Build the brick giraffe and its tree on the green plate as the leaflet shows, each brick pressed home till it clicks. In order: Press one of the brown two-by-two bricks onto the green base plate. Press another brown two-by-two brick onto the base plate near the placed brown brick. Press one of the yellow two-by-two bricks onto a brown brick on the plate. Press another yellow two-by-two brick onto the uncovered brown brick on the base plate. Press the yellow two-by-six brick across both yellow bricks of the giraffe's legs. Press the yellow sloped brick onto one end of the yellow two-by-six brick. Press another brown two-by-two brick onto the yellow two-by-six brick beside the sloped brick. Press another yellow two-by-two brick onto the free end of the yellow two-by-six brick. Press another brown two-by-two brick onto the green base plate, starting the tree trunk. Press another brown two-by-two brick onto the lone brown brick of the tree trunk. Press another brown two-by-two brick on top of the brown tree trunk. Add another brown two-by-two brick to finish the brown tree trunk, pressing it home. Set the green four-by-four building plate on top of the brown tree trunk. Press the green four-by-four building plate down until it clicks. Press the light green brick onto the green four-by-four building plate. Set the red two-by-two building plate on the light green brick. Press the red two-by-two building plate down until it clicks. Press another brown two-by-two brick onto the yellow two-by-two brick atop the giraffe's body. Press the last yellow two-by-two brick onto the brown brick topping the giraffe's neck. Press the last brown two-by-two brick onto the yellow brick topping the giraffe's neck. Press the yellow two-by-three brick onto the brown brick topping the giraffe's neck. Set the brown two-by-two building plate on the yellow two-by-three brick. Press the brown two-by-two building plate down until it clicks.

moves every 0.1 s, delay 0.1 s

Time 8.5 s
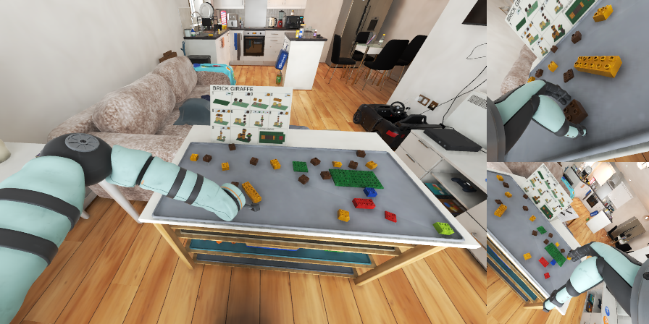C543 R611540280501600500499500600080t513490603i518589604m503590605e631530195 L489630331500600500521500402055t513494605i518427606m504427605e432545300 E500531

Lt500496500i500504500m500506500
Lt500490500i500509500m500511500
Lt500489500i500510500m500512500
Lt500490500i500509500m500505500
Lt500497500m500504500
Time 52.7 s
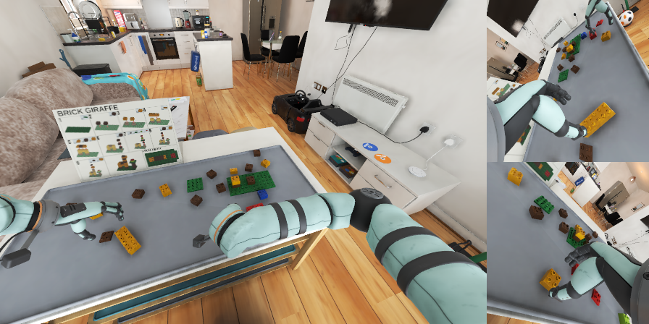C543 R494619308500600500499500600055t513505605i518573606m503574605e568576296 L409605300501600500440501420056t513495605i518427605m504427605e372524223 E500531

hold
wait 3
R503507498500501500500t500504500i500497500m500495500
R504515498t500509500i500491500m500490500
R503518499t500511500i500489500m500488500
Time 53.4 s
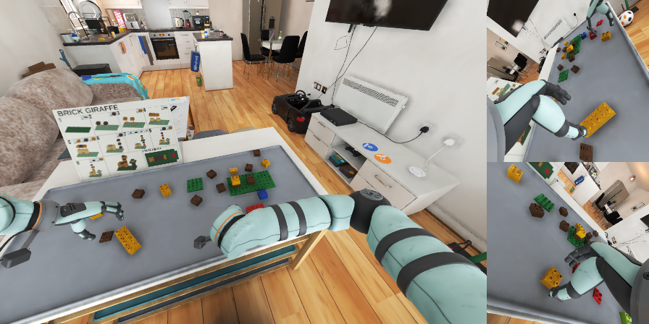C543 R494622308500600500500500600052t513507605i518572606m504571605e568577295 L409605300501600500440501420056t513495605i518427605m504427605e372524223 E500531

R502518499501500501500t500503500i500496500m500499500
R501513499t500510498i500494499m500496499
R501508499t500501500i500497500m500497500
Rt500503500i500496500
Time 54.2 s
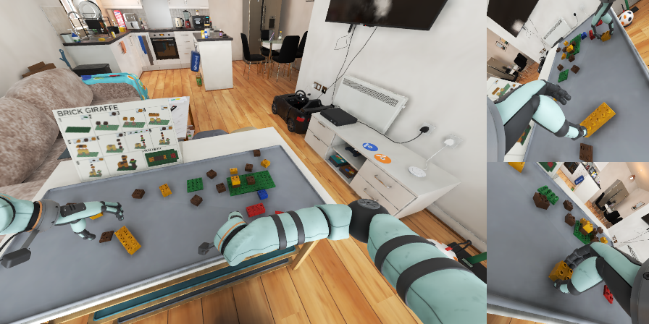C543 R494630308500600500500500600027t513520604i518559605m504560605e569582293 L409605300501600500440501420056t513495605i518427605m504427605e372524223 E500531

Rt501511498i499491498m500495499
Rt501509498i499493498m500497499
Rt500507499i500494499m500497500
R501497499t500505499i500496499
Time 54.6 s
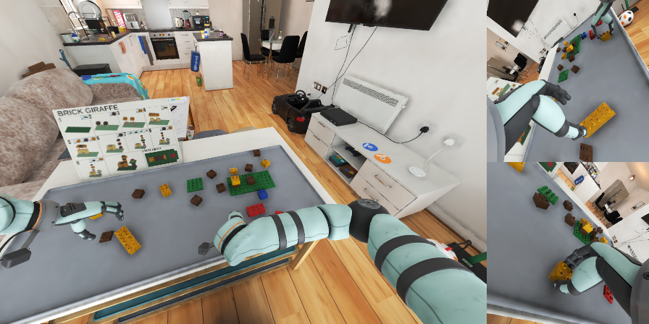C543 R494630308500600500500500600027t513519604i517559605m503559605e569582293 L409605300501600500440501420056t513495605i518427605m504427605e372524223 E500531

R501490499t500504500i500497500m500498500
R501482502t500503500i500498500
R504476511500498500500t500503500m500499500
R507473523500496500500t500502499
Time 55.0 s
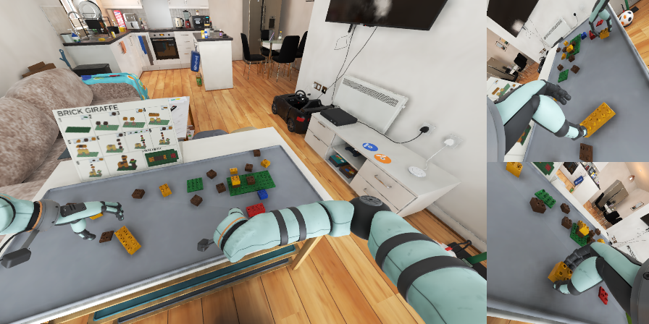C543 R495626309500600500500500600028t513518605i518559605m503559606e569581294 L409605300501600500440501420056t513495605i518427605m504427605e372524223 E500531

R511476535500495500500
R513481543500494500500m500499499
R514485547500494500500i500499500
R514488547500493500500
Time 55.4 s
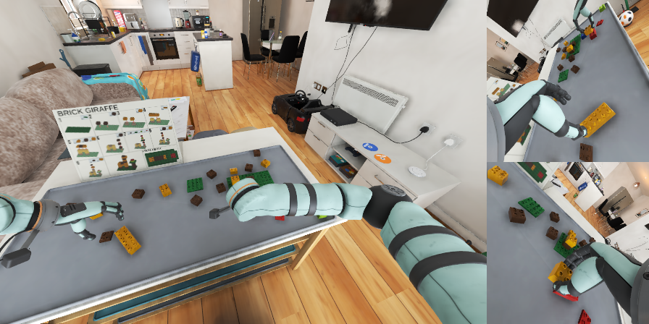C543 R499616326500600500491500600029t513517604i518559606m503559606e575573296 L409605300501600500440501420056t513495605i518427605m504427605e372524223 E500531

R514490548501493500500
R514491548501493501500t500502500
R514494546501494501500
R513497544501495500500
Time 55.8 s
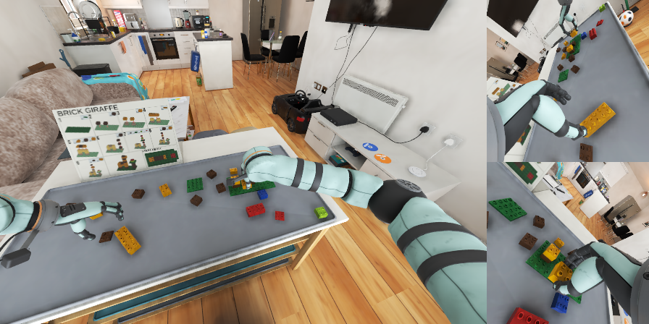C543 R505612348500600499481501598029t513517604i518559606m503560605e579569296 L409605300501600500440501420056t513495605i518427605m504427605e372524223 E500531

R510503535501496500500
R507509524501497500500
R505511512
R502510502e497503500
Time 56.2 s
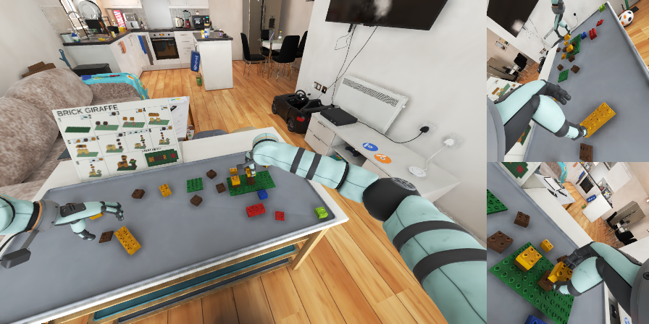C543 R508614362500600500476500597029t513517604i518559606m503559605e576569297 L409605300501600500440501420056t513495605i518427605m504427605e372524223 E500531

R501506498
hold
R500499499
hold
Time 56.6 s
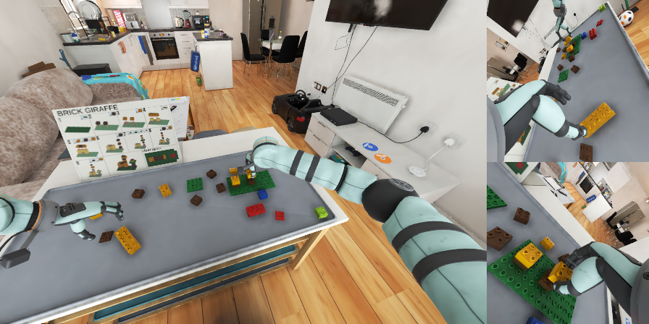C543 R509617362500600500476500597029t513517604i518559606m503559605e576569297 L409605300501600500440501420056t513495605i518427605m504427605e372524223 E500531

hold
hold
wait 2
R502505499499501502500
R503511500499501504500
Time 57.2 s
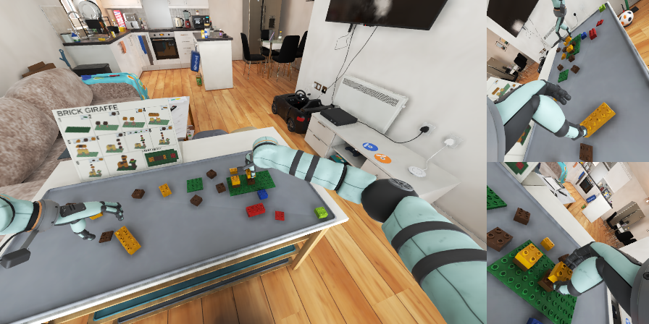C543 R508617362500600500476500597029t513517604i518559606m503559605e576569297 L409605300501600500440501420056t513495605i518427605m504427605e372524223 E500531

R502510500
R501507500
R501505499
R501503499
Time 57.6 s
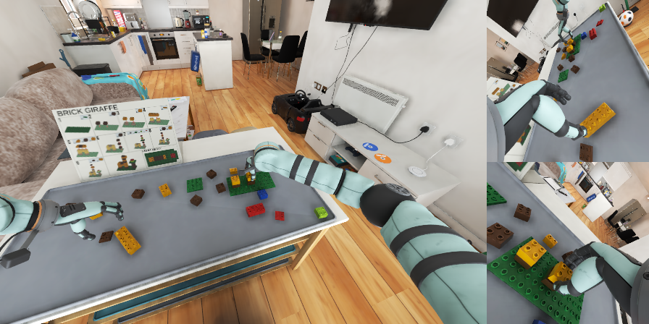C543 R509622362497600499476500597029t513517604i518559606m503559605e576572296 L409605300501600500440501420056t513495605i518427605m504427605e372524223 E500531

R501501499
R501500499
hold
hold
hold
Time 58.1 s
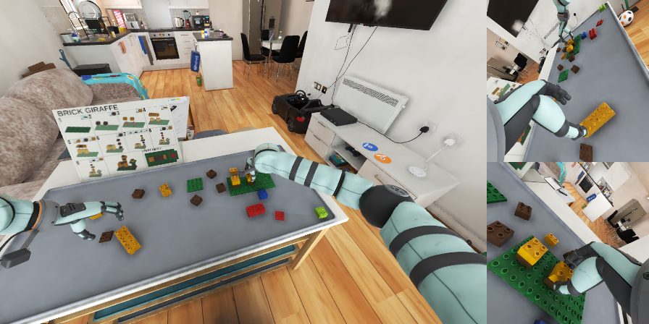C543 R509623362497600499476500597027t513518604i518558605m503559605e576573296 L409605300501600500440501420056t513495605i518427605m504427605e372524223 E500531

Rt501511498i499493498m500497499
R501499499t503524493i499485495m500493498
R501500499t504536485i499477491m500488496
Rt505539483i499475490m500487496
R501500499
R501502499
R501505499t505538482i503475490
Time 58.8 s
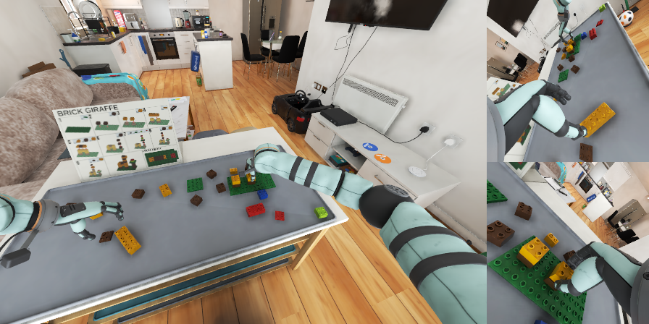C543 R509623363497600499476500597025t512520604i513557605m502558605e576573296 L409605300501600500440501420056t513495605i518427605m504427605e372524223 E500531

R501508499
R501509499
R500508499
hold
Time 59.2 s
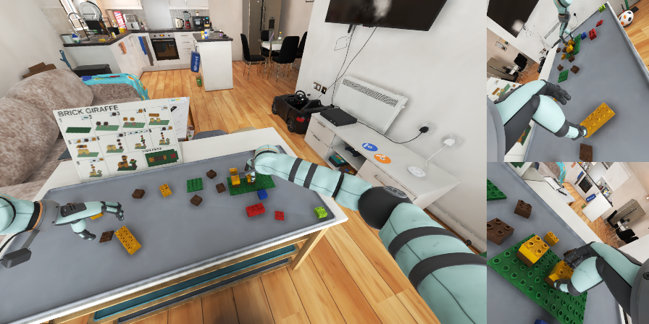C543 R509625363497600500477499597025t513520604i521557605m503558605e575574296 L409605300501600500440501420056t513495605i518427605m504427605e371524224 E500531

hold
hold
hold
R500503498t502521494i497487496m500493498 L501505501
R499499498t500501500i500500501m500499500 L502511502500500501500
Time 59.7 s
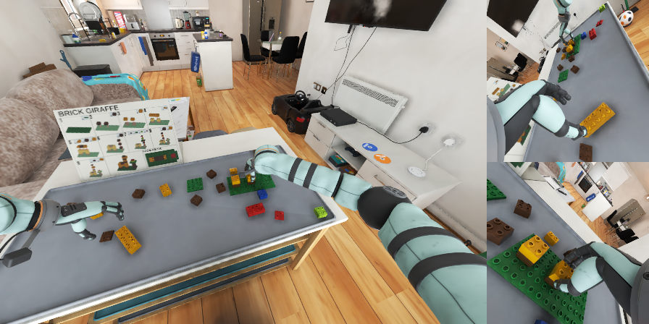C543 R509625364497600500477499597025t513520604i521557605m503558605e575574296 L409605300501600500440501420056t513495605i518427605m504427605e371524224 E500531

R499499499t500499500i500501500m500501500 L502517503
R500498498t500499500i501501500m500502500 L503521503500501501500
Rt500499500i501502500m500502500 L502520501
R501496498t500498500i501502500m500503500 L501517500500500500500
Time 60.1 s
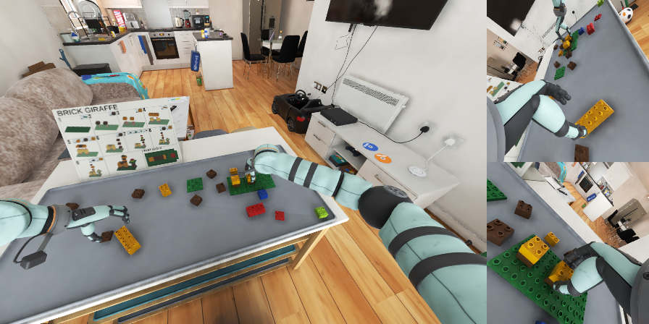C543 R509624362497600499477500597030t513517605i521559605m503559605e576574295 L409613301500600500439500421056t513495605i518427605m504427605e371527228 E500531

R501489498t500492500i499509500m500508500 L501512499
R502480498t500488500i498513500m500513500 L501507499
R510473494t500490500i497511500 L501502499
R519469489500501500500
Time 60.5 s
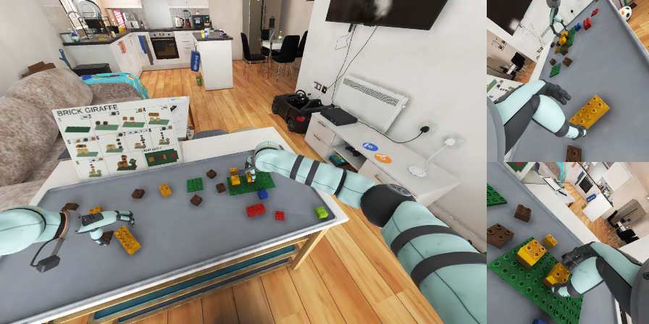C543 R509621362497600499476500597039t513513605i521564606m503565605e577572296 L410619301500600500439500421056t513495605i518427605m504427605e370530232 E500531

R531473483500502500500t500498500
R540479477500502500500e541486488
R544484475499502500500
R546488474499502499500 L501499499
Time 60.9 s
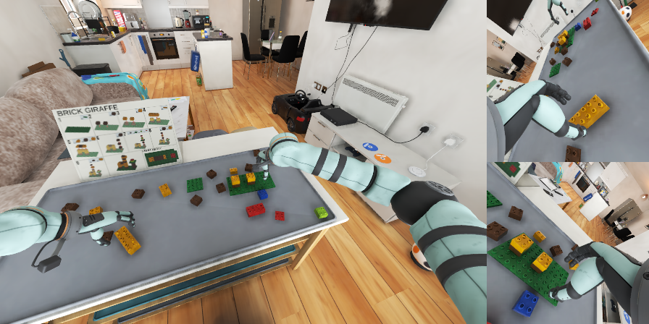C543 R521609355497600500479499598055t513505605i518573606m503573605e591566292 L410619301500600500439500421056t513495605i518427605m504427605e370530232 E500531

R546490474499502499500
R546491474499502499500t500501500
R546492474500502499500
R546492473500502500500
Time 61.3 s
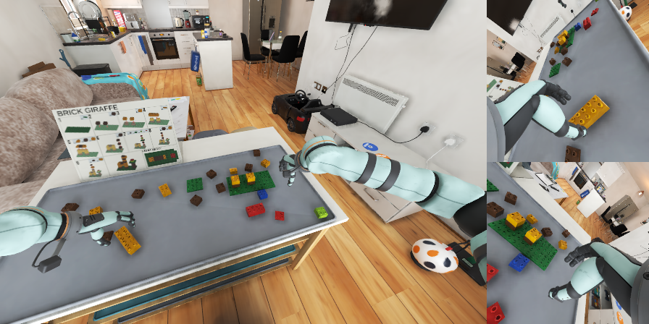C543 R541604345498600500482499598055t513505605i518573606m503574605e610561282 L410620301500600500439500421056t513495605i518427605m504427605e370530232 E500531

R547491473499502500500
R546492474499503499500
R546492474
R546491474499502499500
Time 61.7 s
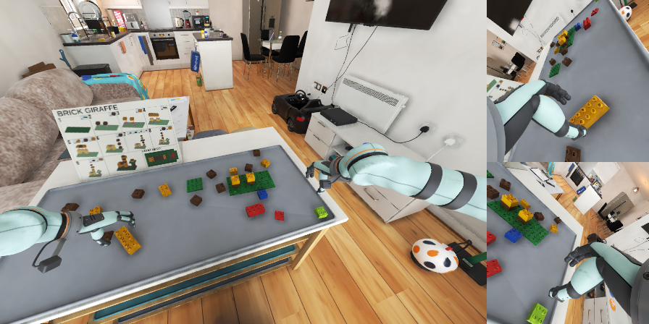C543 R561601334498600501485499599055t513506605i518573606m503574605e625553265 L409620301500600500439500421056t513495605i518427605m504427605e370530232 E500531

R545491475499502499500
R542492476
R536493479500501500500
R529494483500502500500
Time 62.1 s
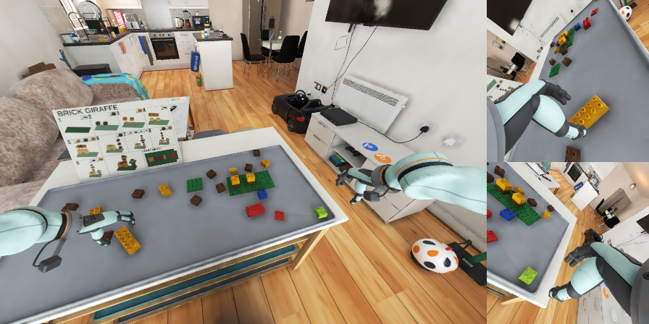C543 R580598323499600500487500599055t513506605i518573606m503574605e633539246 L409620302500600500439500421056t513495605i518427605m504427605e370530232 E500531

R520495488
R513497493
R507498496
hold
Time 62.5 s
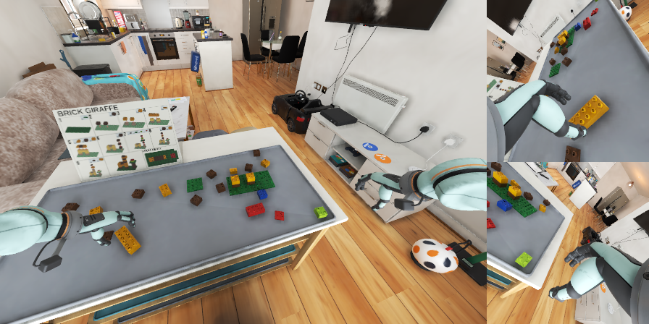C543 R590596318499600500489499599055t513506605i518573606m503574605e633529236 L409620302500600500439500421056t513495605i518427605m504427605e370530232 E500531

hold
hold
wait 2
R499500499 L499498499
hold
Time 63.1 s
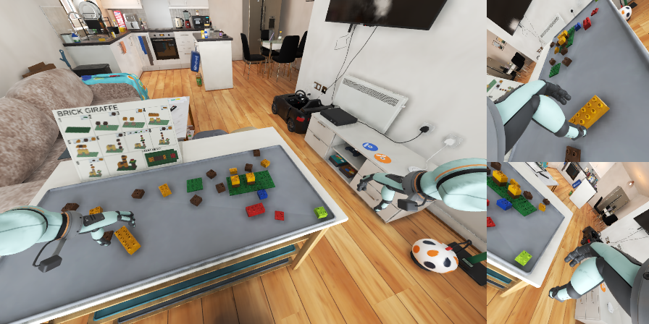C543 R590596318499600500489500599055t513506605i518573606m503574605e633529235 L409620302500600500439500421056t513495605i518427605m504427605e370530232 E500531

hold
hold
L500507499t500495500i500506500m500506500
L500516500t500489500i500511500m500511500
L500519499t500488500i500512500m500512500
